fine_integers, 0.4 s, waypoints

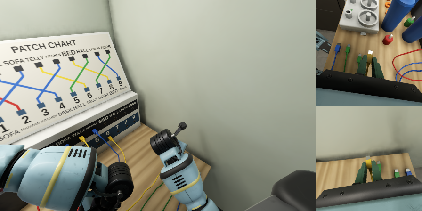R 501 -278 93, 39 -55 -74, -83 -56 -1, 15. L 294 127 94, -24 63 -74, 93 36 -1, 15. Base. Head -22 34. Camera 141 -33 603, 77 -31 -56, -37 -93 0
50125,-27828,9305,23427,-12518,9202,1499,29388,12726,9394,-14088,-20404,-5368,1506,0,0,0,-3803,5916

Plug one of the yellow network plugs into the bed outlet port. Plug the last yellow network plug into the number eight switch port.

54151,-24959,16376,26951,-6699,10618,0,35482,11007,16601,-19268,-16778,-7313,0,0,-18,-6,-3801,5919
